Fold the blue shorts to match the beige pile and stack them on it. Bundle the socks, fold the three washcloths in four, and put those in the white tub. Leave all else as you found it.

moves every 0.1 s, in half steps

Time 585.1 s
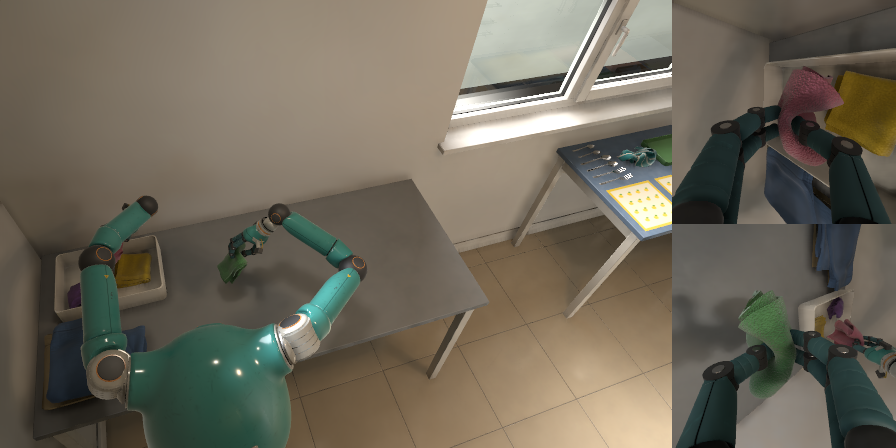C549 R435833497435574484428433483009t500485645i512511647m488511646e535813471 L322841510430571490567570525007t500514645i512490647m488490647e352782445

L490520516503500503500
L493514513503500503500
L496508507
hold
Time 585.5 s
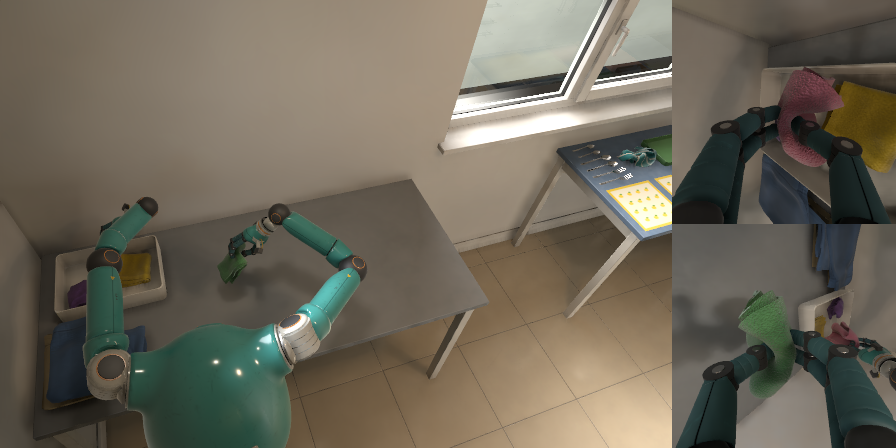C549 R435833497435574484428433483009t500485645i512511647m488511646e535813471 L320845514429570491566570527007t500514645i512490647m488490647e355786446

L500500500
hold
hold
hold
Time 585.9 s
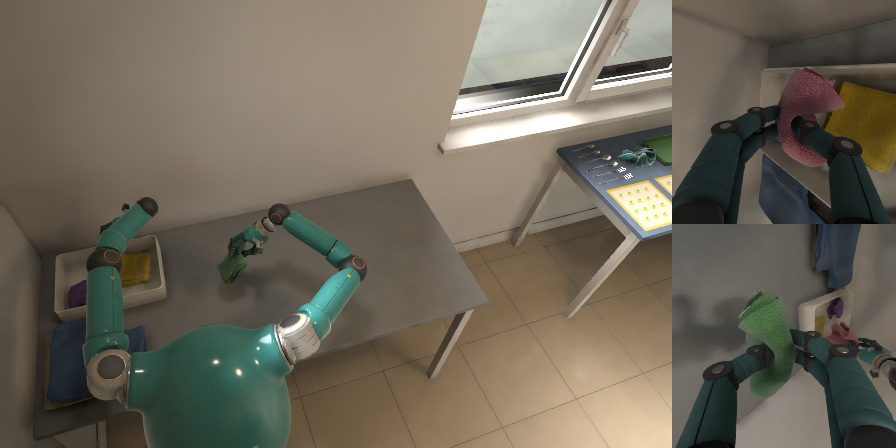C549 R435833497435574484428433483009t500485645i512511647m488511646e535813471 L320845514429570491566570527007t500514645i512490647m488490647e355786446

hold
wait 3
L502504500
L504510501
L508516502
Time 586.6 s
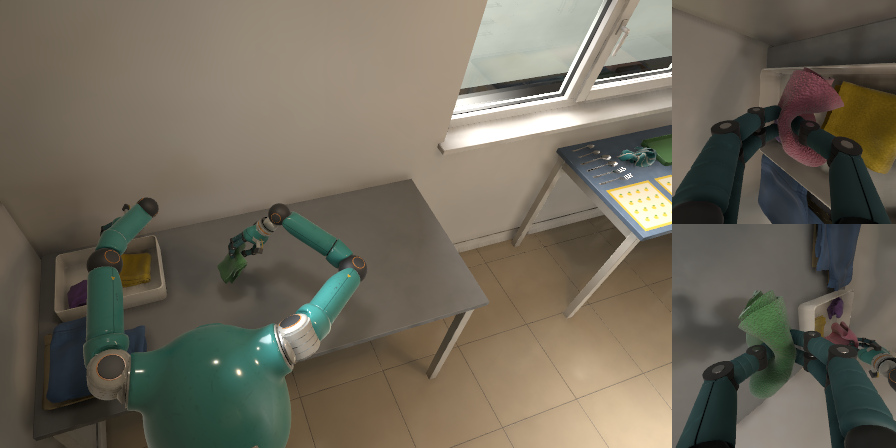C549 R435833497435574484428433483009t500485645i512511647m488511646e535813471 L320846514429570491566570527007t500514645i512490647m488490647e355787447

L510518502
L514518501500498500500
L516518500
L519518496502498500500
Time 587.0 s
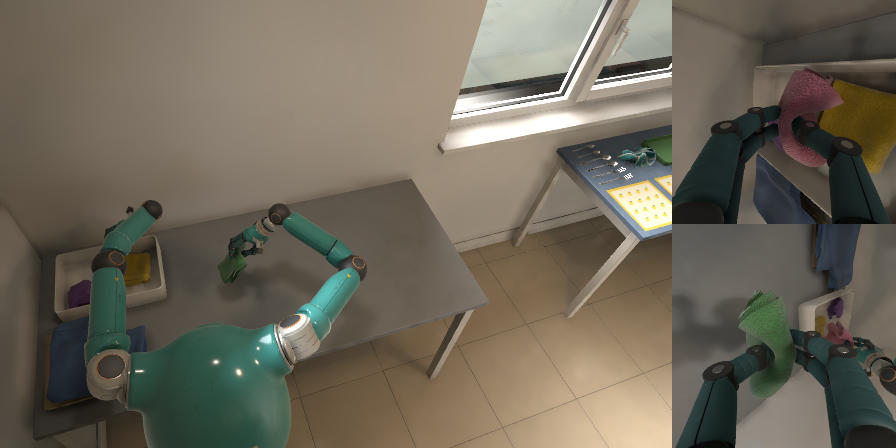C549 R435833497435574484428433483009t500485645i512511647m488511646e535813471 L323850514429570491566570528007t500514645i512490647m488490647e357790447

L521516497
L519516498500498498500
L521518499501498496500
L518518500501498494500
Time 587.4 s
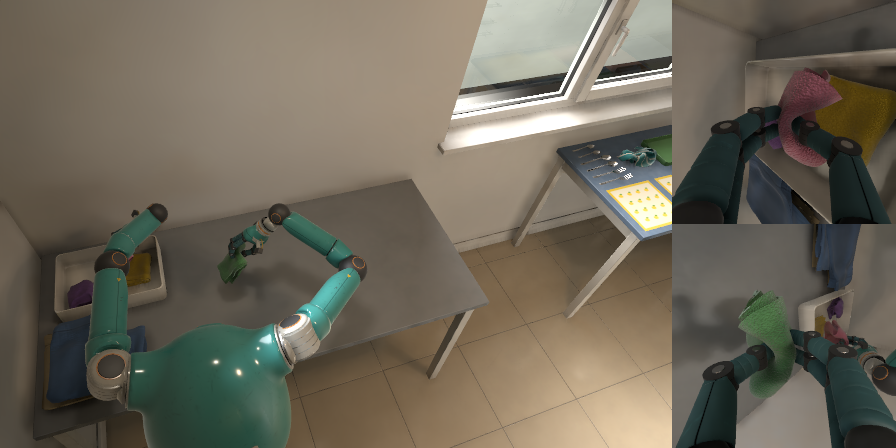C549 R435833497435574484428433483009t500485645i512511647m488511646e535813471 L328854513430571491566569529007t500514645i512490647m488490647e358791448

L520516501502500492500
L518516500502500492500
L516514502501500494500
L512512503501500496500
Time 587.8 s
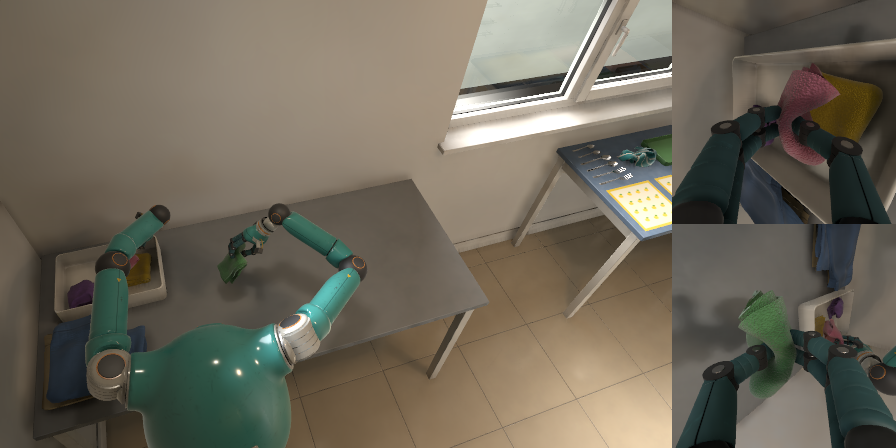C549 R435833497435574484428433483009t500485645i512511647m488511646e535813471 L332857514434575491570565530007t500514645i512490647m488490647e359792448

L510508502501500496500
hold
hold
hold
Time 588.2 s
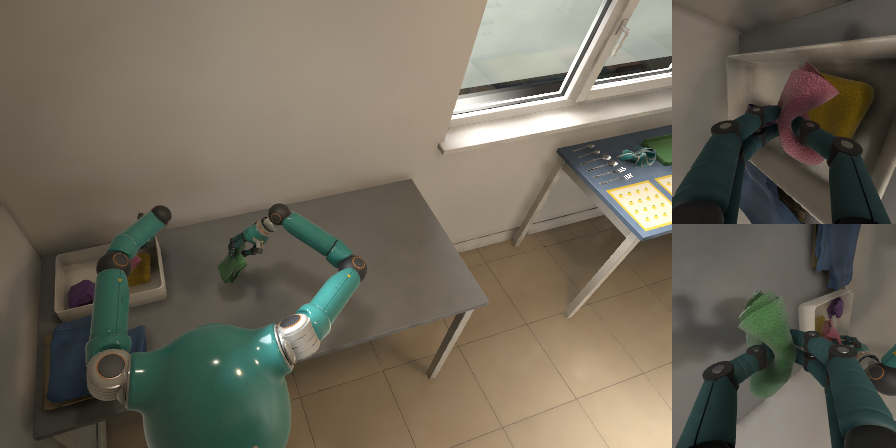C549 R435833497435574484428433483009t500485645i512511647m488511646e535813471 L333858514435576492571564530007t500514645i512490647m488490647e359792448

hold
hold
L502504500502500499500
L506508501503500497500
L510510502502500492500
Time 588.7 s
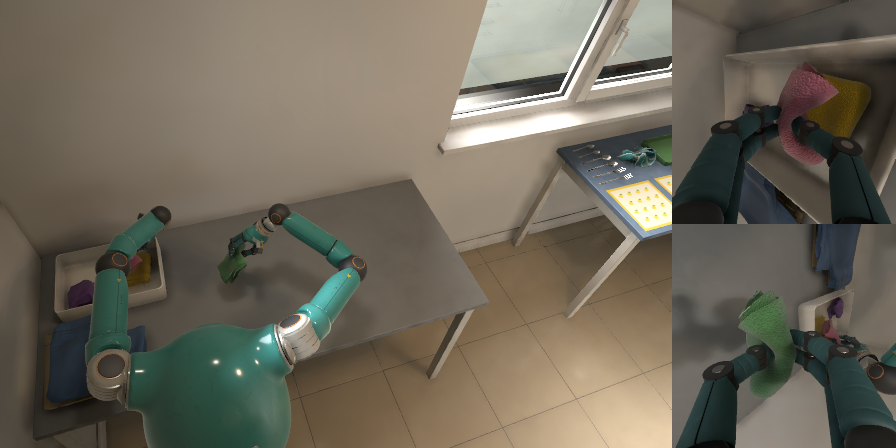C549 R435833497435574484428433483009t500485645i512511647m488511646e535813471 L334860514437577492572562531007t500514645i512490647m488490647e359792448

L514514503502500490500
L514516503505500489500
L514520503505500489500
L514520503503500488500
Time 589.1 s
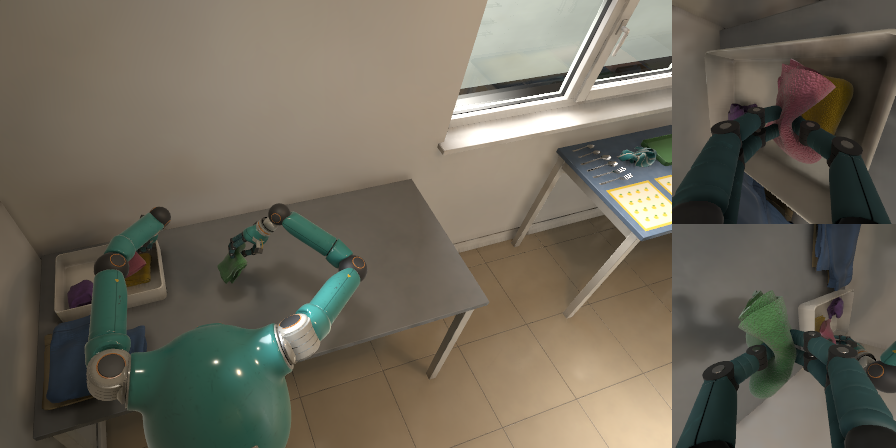C549 R435833497435574484428433483009t500485645i512511647m488511646e535813471 L336863515443582494576556533007t500514646i512490646m488490647e357793448

L512522503503500486500
L510522500506500485500
L508524500506500483500
L508524500506502483500
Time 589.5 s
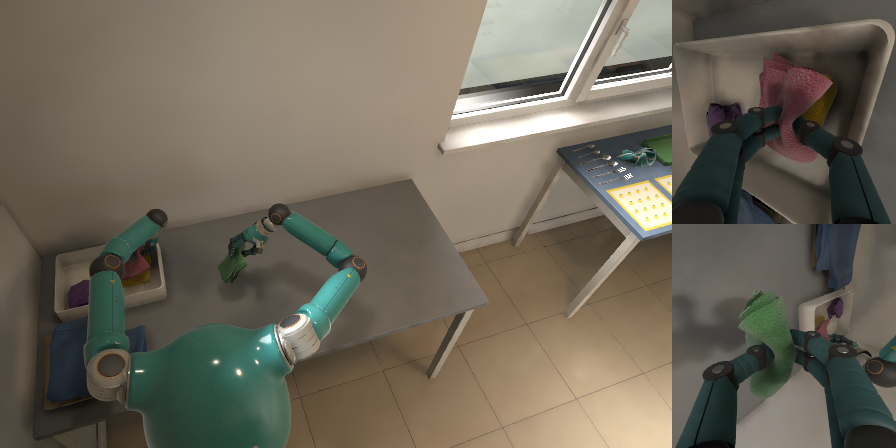C549 R435833497435574484428433483009t500485645i512511647m488511646e535813471 L339868515453588498583545534007t500515646i512491646m488491646e354794447

L506524501506502483500
L506522499506502483500
L504520499506500485500
L504516501503500488500
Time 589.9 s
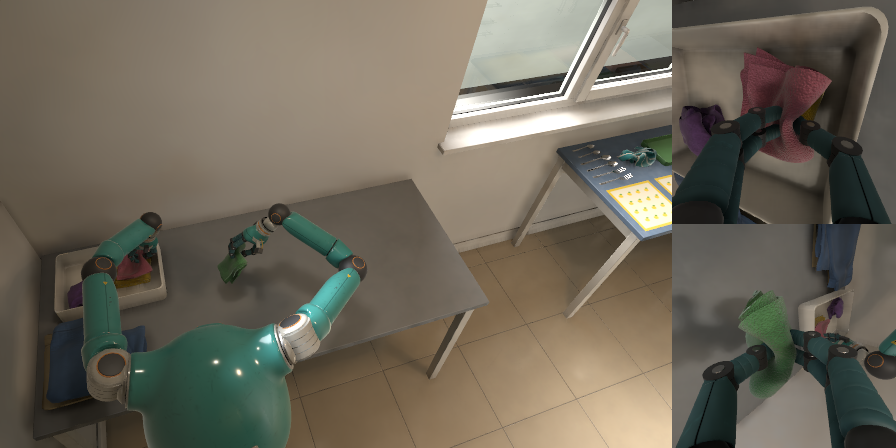C549 R435833497435574484428433483009t500485645i512511647m488511646e535813471 L341873515463593502587534535007t500515646i512491646m488491646e349795445

L502512500502500490500
hold
L500502500
hold
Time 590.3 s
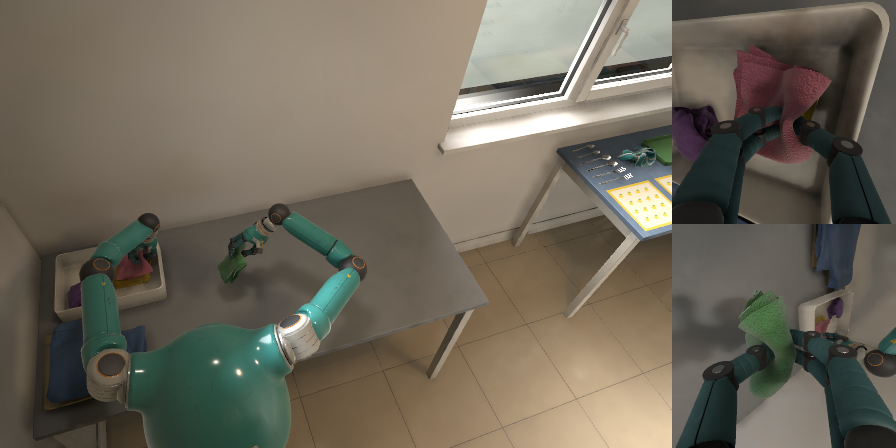C549 R435833497435574484428433483009t500485645i512511647m488511646e535813471 L341874515466594502588531535007t500515646i512491646m488491646e348796444

hold
hold
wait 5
L500498498500500498500t500486494i500508497m500509497
L499496498501502496500t500499497i500496499m500496499
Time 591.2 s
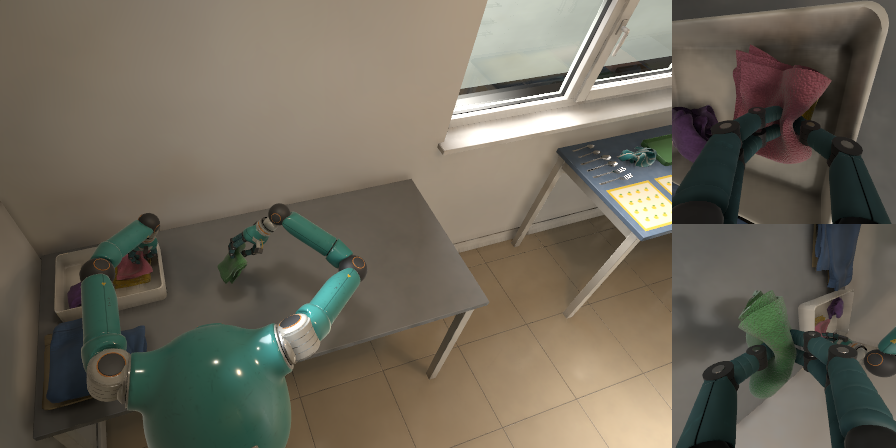C549 R435833497435574484428433483009t500485645i512511647m488511646e535813471 L341874515467594502589530535007t500515646i512491646m488491646e347796444

L498496500501502494500t500513499i500482501m500482501
L498496500t500517500i500478501m500478501
L498498500501500496500t500517500i500480500m500479500
L500498500503500497500t500509500i500490500m500490500
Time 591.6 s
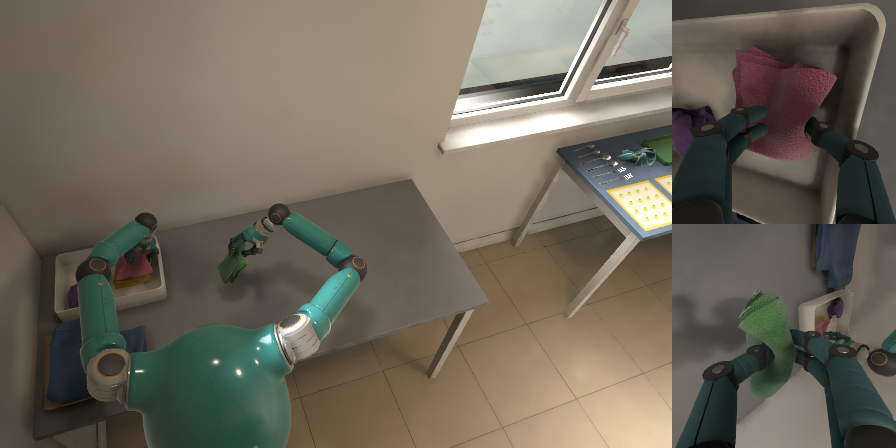C549 R435833497435574484428433483009t500485645i512511647m488511646e535813471 L341873515469595503590528535038t500528646i512474647m488474647e345795443

L499498498503500495500t500502500i500497500
L499496498
L498496500501500496500m500501500
L502496500501502494500
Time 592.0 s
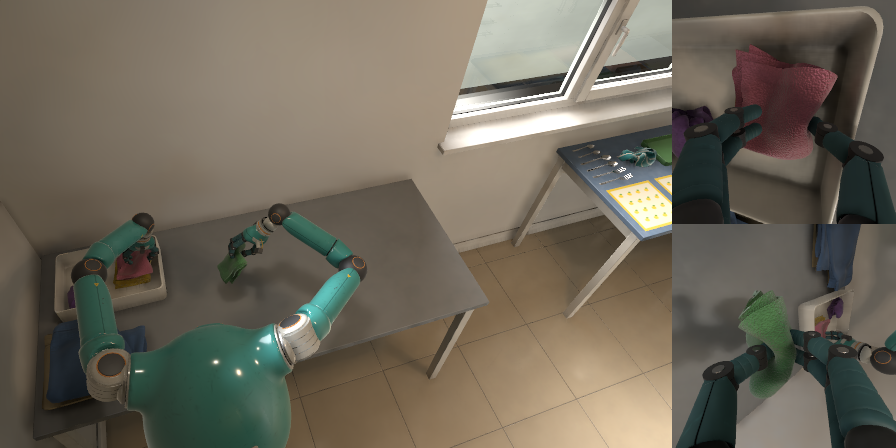C549 R435833497435574484428433483009t500485645i512511647m488511646e535813471 L341872515473596505591524535048t500533646i512468647m488467647e343794442

L500496500
L499496498501500496500
hold
hold
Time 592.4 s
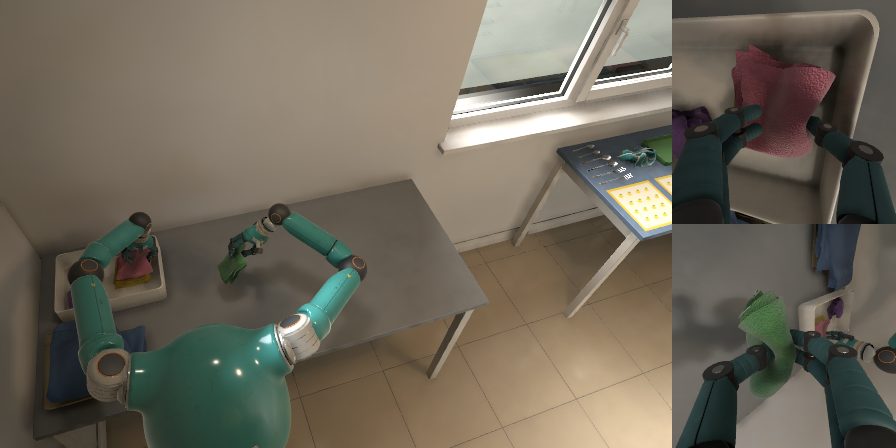C549 R435833497435574484428433483009t500485645i512511647m488511646e535813471 L341872515476597506591521535048t500533646i512468647m488468647e341793441

hold
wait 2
L504498501
L510494502
L514490503
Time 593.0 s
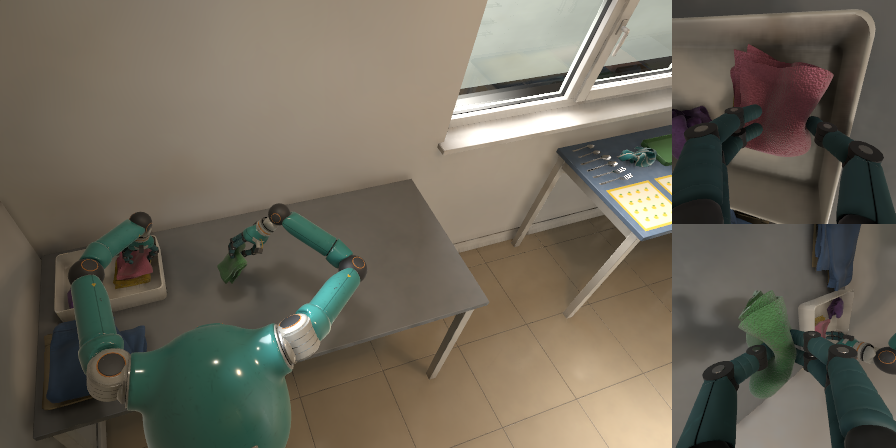C549 R435833497435574484428433483009t500485645i512511647m488511646e535813471 L341872515476597506591521535048t500533646i512468647m488468647e342793441

L518486504
L519484505
L519480505
L514476501
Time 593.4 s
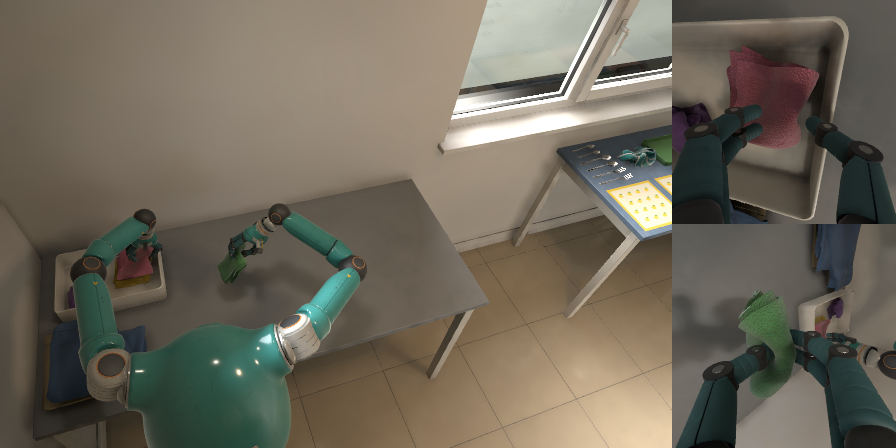C549 R435833497435574484428433483009t500485645i512511647m488511646e535813471 L345868516476597506591521535048t500533646i512468647m488468647e344791442

L508474500500500498500
L503474497
L499472496501500496500
L499470496
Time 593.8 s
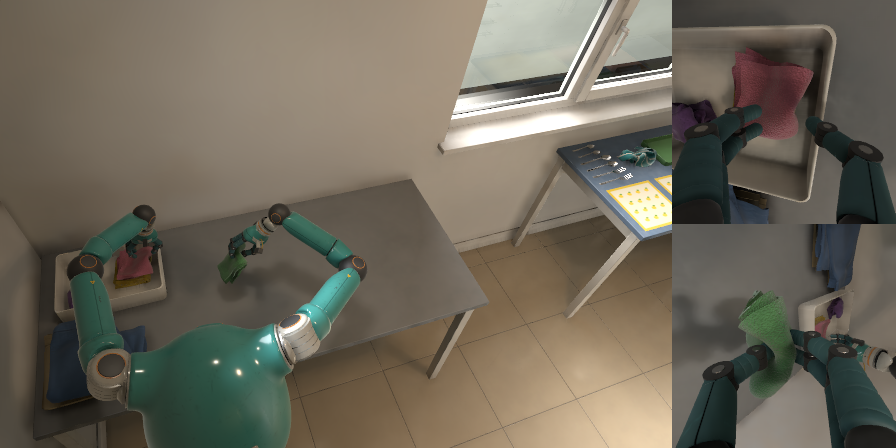C549 R435833497435574484428433483009t500485645i512511647m488511646e535813471 L347862515477597507592519535048t500533646i512468647m488468647e342787441

L497472497500500498500
L497476497500500498500
L495478497
L495482497500500498500
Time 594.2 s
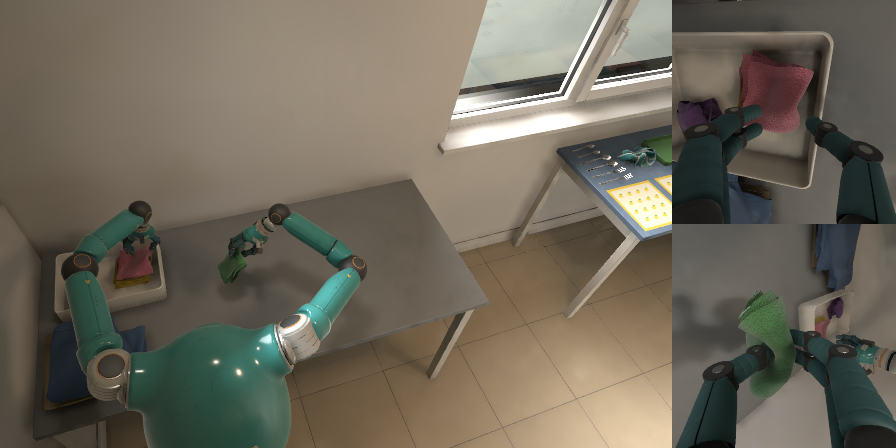C549 R435833497435574484428433483009t500485645i512511647m488511646e535813471 L346857515478597507592518535048t500533646i512468647m488468647e340784440

L495486497
hold
hold
hold
hold
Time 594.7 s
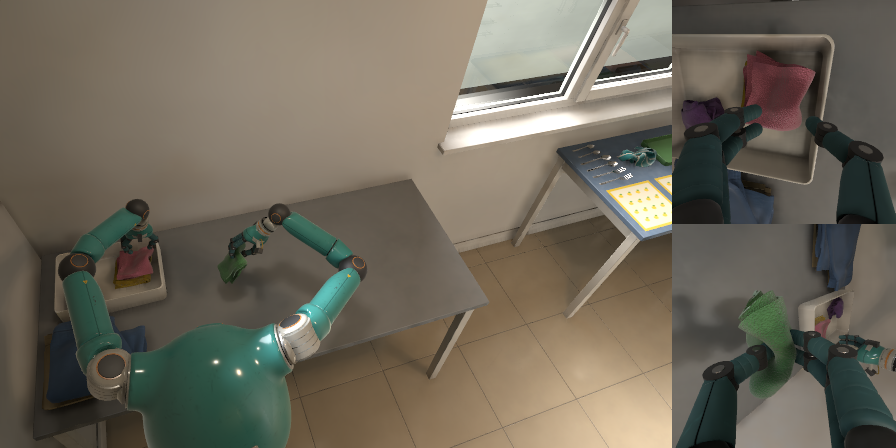C549 R435834497435574484428433483009t500485645i512511647m488511646e535813471 L345855514479598507592517535048t500533646i512468647m488468647e339783439

L496502499
L490504498
L482508496500500502500
L479510495
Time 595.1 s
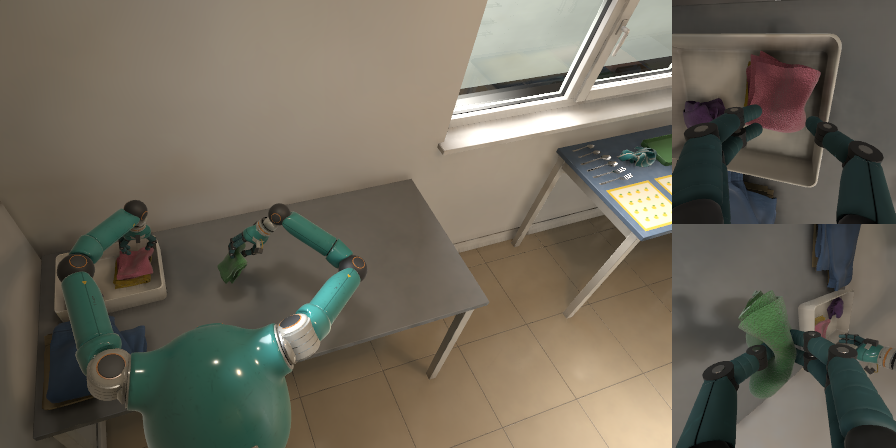C549 R435833497435574484428433483009t500485645i512511647m488511646e535813471 L343855514479597507592518535048t500533646i512468647m488468647e339784439

L477512495
L477516495500500502500
L479520493
L483522494500500502500
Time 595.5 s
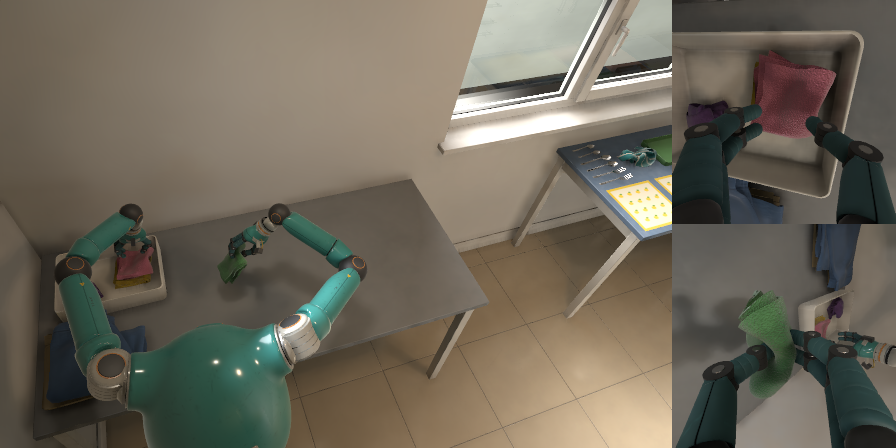C549 R435833497435574484428433483009t500485645i512511647m488511646e535813471 L338859512477597507592519535048t500533646i512468647m488468647e336785437

L486524497500500502500
L492528498500500502500
L500530500500500502500
L504530501
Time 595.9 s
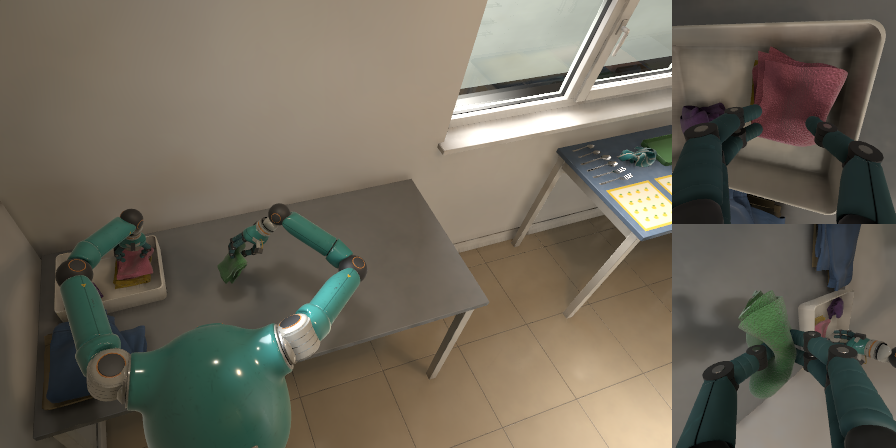C549 R435833497435574484428433483009t500485645i512511647m488511646e535813471 L337866512476597506592520534048t500533646i512468647m488468647e336788438

L507528504
L507526504
L510526502
L510524502
